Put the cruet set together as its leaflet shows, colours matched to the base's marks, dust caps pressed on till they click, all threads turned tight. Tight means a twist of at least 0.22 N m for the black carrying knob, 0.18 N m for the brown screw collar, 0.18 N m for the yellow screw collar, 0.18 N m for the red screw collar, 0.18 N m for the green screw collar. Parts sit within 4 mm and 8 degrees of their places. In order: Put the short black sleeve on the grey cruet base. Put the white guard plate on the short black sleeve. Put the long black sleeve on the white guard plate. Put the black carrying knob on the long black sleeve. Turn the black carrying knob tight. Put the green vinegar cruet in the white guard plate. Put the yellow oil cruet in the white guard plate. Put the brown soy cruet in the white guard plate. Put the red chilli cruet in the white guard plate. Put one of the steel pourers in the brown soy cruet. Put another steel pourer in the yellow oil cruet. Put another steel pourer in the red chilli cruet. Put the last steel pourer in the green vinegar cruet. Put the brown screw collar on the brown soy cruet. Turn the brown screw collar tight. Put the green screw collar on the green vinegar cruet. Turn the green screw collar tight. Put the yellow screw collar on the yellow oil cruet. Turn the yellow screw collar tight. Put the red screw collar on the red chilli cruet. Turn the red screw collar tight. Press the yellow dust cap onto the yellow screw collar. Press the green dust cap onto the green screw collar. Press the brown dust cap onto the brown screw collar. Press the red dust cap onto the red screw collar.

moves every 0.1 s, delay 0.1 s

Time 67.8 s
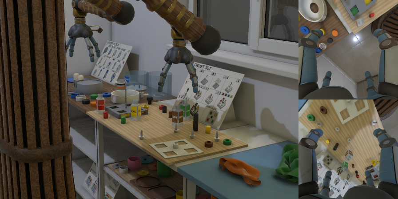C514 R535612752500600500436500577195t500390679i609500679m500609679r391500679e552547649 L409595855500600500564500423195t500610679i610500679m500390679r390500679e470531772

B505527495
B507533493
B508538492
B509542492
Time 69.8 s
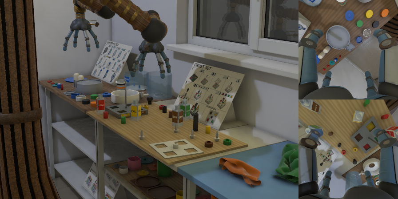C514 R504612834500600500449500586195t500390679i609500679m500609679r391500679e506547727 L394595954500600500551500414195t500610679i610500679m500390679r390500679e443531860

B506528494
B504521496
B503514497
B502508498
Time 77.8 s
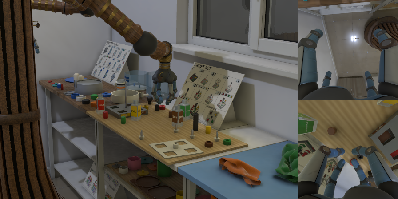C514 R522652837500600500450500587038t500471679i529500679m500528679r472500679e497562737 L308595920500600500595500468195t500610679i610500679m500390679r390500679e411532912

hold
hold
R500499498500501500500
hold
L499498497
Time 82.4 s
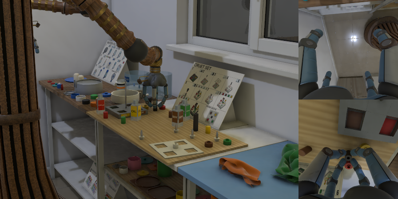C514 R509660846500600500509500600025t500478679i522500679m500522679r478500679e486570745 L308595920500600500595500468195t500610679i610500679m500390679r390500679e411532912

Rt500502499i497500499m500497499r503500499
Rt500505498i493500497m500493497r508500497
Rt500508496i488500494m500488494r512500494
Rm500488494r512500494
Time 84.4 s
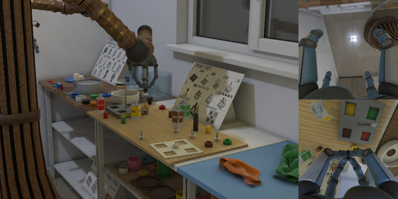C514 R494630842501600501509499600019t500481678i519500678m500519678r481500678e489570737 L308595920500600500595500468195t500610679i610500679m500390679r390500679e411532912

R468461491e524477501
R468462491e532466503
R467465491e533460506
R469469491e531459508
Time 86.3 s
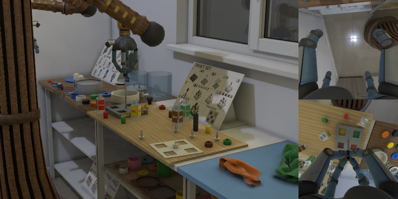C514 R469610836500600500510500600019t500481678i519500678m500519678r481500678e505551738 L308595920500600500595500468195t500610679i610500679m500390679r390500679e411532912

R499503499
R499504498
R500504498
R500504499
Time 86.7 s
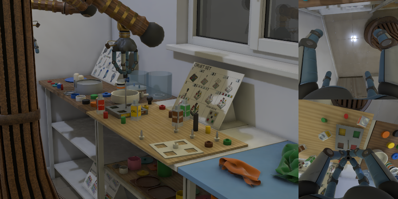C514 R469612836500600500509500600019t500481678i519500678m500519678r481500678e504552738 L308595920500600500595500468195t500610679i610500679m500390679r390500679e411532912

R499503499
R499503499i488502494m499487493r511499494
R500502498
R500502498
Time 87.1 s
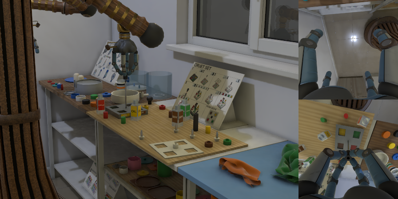C514 R469613836500600500509500600019t500481678i519500678m500519678r481500678e504553738 L308595920500600500595500468195t500610679i610500679m500390679r390500679e411532912

R500502499
R500504499t500505497i491501495m499489494r510500495
R500504498t500504498i493501496m499491495r508500496
R500504498
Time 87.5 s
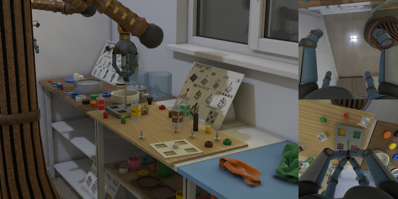C514 R469615836500600500510500600019t500481678i519500678m500519678r481500678e503553737 L308595920500600500595500468195t500610679i610500679m500390679r390500679e411532912

R499504499
R499505499m499492496
R499504498
hold
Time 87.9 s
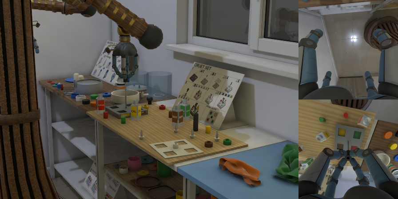C514 R469617836500600500510500600019t500480678i519500678m500519678r480500678e503554737 L308595920500600500595500468195t500610679i610500679m500390679r390500679e411532912

hold
hold
R499506499t500506498i491501496m499491496r509500496
R500515499t500506497m499490495
R500527499e496506499
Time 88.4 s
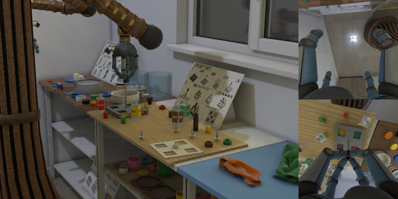C514 R469618836500600500510500600019t500480678i519500678m500519678r480500678e502555737 L308595920500600500595500468195t500610679i610500679m500390679r390500679e411532912

R500535498r510500495
R500539498i490501495m499489494
R500539499t500507497m499488494r512500494
R499537499i489501494m499487493
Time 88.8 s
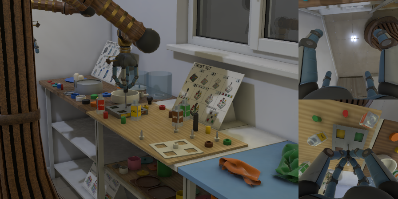C514 R470633836500600500510500600019t500481678i519500678m500519678r480500678e499559736 L308595920500600500595500468195t500610679i610500679m500390679r390500679e411532912

R499534498t500507496e492508501
R500525498
R500516499
R499508499
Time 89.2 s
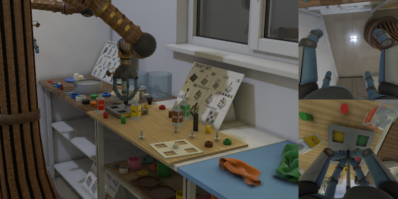C514 R469647836500600500509500600019t500481678i519500678m500519678r480500678e495563736 L308595920500600500595500468195t500610679i610500679m500390679r390500679e411532912

R499503498t500504498i493501497m499492496r508501496
hold
hold
R500499499r508500496
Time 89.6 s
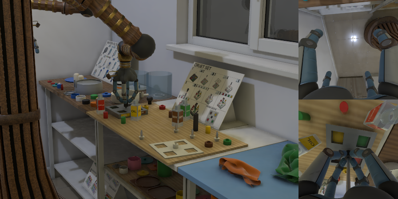C514 R469651836500600500510500600019t500481678i519500678m500519678r480500678e494564735 L308595920500600500595500468195t500610679i610500679m500390679r390500679e411532912

hold
Rt500504499i494500497m499493497r506500497
Rt500501499i498500499m500498499r502500499
Rt500499500i501500500m500501500r499500500
Rm500501500r499500500
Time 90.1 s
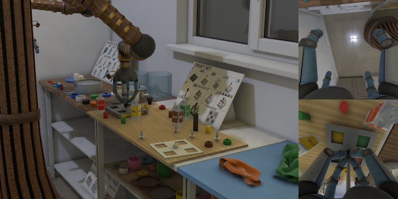C514 R469651836500600500510500600020t500480679i519500678m500520678r480500678e495564735 L308595920500600500595500468195t500610679i610500679m500390679r390500679e411532912

Rt500498500i502500500m500502500r498500500
Rt500498500i503500500m500502500r498500500
Rt500494500i506500500m500506500r494500500
Rt500489500i511500500m500511500r489500500
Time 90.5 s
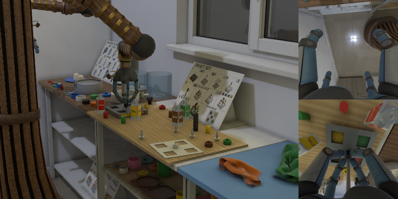C514 R470651836500600500510500600024t500478678i521500679m500522679r478500679e495564735 L308595920500600500595500468195t500610679i610500679m500390679r390500679e411532912

hold
hold
hold
Ri502500500
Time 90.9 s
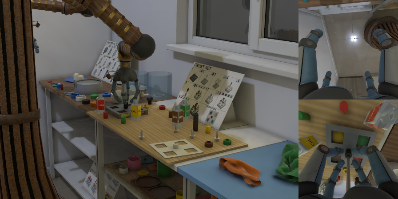C514 R470651836500600500510500600045t500468678i532500678m500532678r468500679e495564735 L308595920500600500595500468195t500610679i610500679m500390679r390500679e411532912

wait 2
R499498499
R499491499
R500481498
R500466498
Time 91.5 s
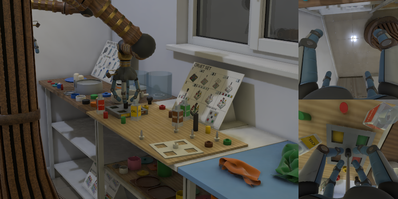C514 R469648836500600500509500600046t500467678i533500678m500533679r467500679e495564735 L308595920500600500595500468195t500610679i610500679m500390679r390500679e411532912

R500453499e513485504
R500447499e515481506
R500448499e513482507
R501458500e510486507
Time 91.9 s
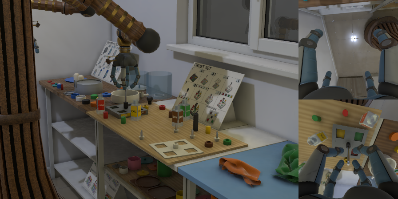C514 R469631836500600501510499600046t500467678i533500678m500533679r467500679e500558735 L308595920500600500595500468195t500610679i610500679m500390679r390500679e411532912

R505472502499501500500e507489508
R515490509499502500500e504492510
R527506517500504500500e502494513
R534518522500505500500
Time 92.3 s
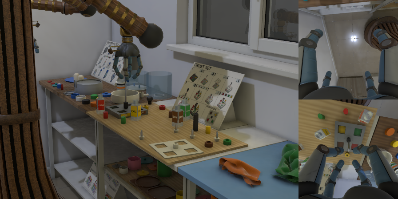C514 R474619839500600500512500599046t500467678i533500678m500533679r467500679e503553738 L308595920500600500595500468195t500610679i610500679m500390679r390500679e411532912

R537524524500505500500
R535531522501505500500
R531536519501506499500
R523540513501506499500e491507515
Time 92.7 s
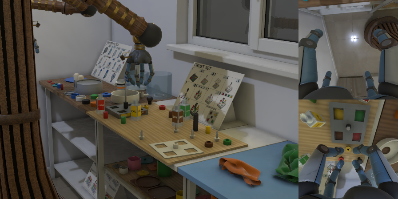C514 R490631849499600499520501598046t500467678i533500678m500533679r467500679e502553745 L308595920500600500595500468195t500610679i610500679m500390679r390500679e411532912

R514541508502505499500e490508511
R507532503502503499500
R502521500
R500511499501501499500
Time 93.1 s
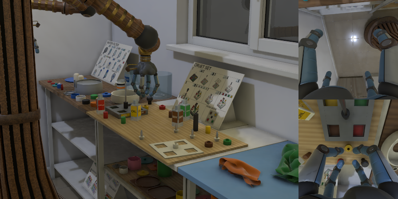C514 R496647853499600499526501597046t500467678i533500678m500533679r467500679e498556751 L308595920500600500595500468195t500610679i610500679m500390679r390500679e411532912

R499505499
hold
hold
R500499498
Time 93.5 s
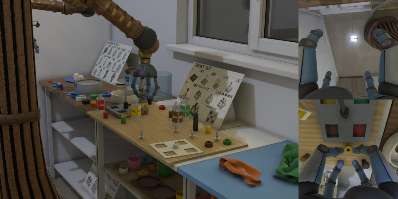C514 R496649853500600500527500596046t500467678i533500678m500533679r467500679e496558751 L308595920500600500595500468195t500610679i610500679m500390679r390500679e411532912

hold
Rt500501500i499500500m500499500r501500500
R500502499499500502500t500502500i496500499m500496499r504500499
R500505499498500504500t500501500i499500500m500499500r501500500
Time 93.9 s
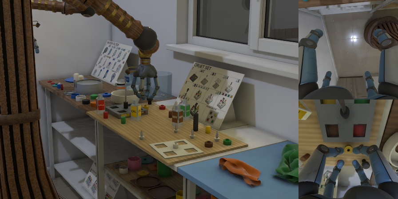C514 R496649853500600500527500596046t500468678i533500678m500533679r467500679e496558751 L308595920500600500595500468195t500610679i610500679m500390679r390500679e411532912

R501509500496500507500t500502499i497500499m500496499r504500499
R502513500494500510500t500499501i501500501m500502501r499500501
R501518500495500510500t500499501
R501521500496500508500
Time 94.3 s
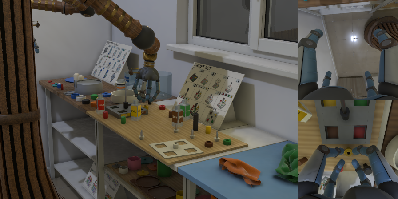C514 R496654853489599493526509596041t500469678i531500678m500530678r470500678e494557757 L308595920500600500595500468195t500610679i610500679m500390679r390500679e411532912

R500520499m500501500
R500516498
R500509498
R500504498
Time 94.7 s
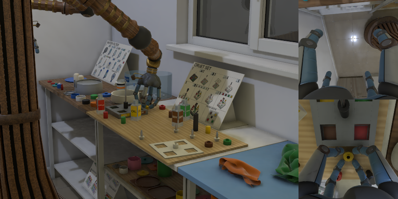C514 R496663853482598489525515596045t500468679i532500679m500532679r468500679e490558764 L308595920500600500595500468195t500610679i610500679m500390679r390500679e411532912

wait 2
R499499499r499500500
hold
Rt500504500i497500500m500498500r503500500
Rt500506500i495500500m500495500r505500500
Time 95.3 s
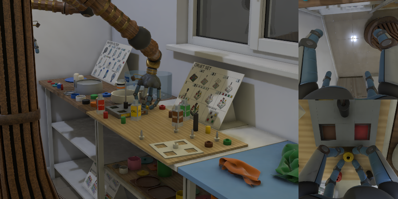C514 R496664854482598490525514596045t500468679i532500679m500532679r468500679e490559764 L308595920500600500595500468195t500610679i610500679m500390679r390500679e411532912

Rt500506500i495500500
Rt500504500i495500500m500495500r505500500
Rt500502499i497500499m500498499r503500499
Rt500506497i493500497m500493497r508500497
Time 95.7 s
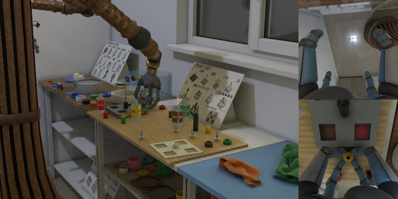C514 R496664854482598490525514596035t500474679i528500679m500528679r472500679e490559764 L308595920500600500595500468195t500610679i610500679m500390679r390500679e411532912

Rt500509496i489500495m500489495r511500495
Rt500509496i488500494m500488494r512500494
Ri488500494r512500494
hold
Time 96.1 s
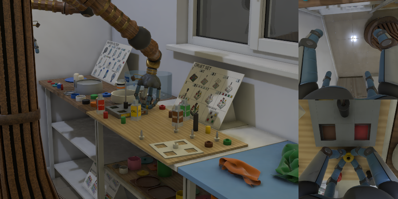C514 R496664854482598490525514596030t500477678i525500678m500526678r476500678e490559764 L308595920500600500595500468195t500610679i610500679m500390679r390500679e411532912

Ri489500495m500489495
hold
hold
R501497496
R505495492e505496497
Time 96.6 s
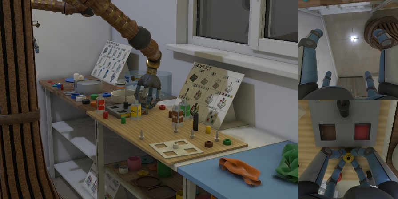C514 R496664854482598490525514596029t500477678i525500678m500525678r476500678e490559764 L308595920500600500595500468195t500610679i610500679m500390679r390500679e411532912

R513496482e509497489
R521497473
R526499467500500501500
R526499466
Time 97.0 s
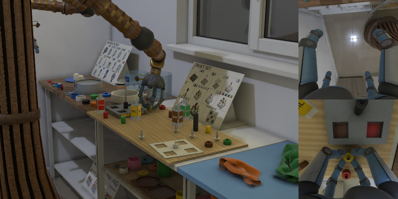C514 R502662847483598490525514596029t500477678i525500678m500525678r476500678e493559757 L308595920500600500595500468195t500610679i610500679m500390679r390500679e411532912

R522500470
R517500477e507498487
R511501485e505497495
R506502492
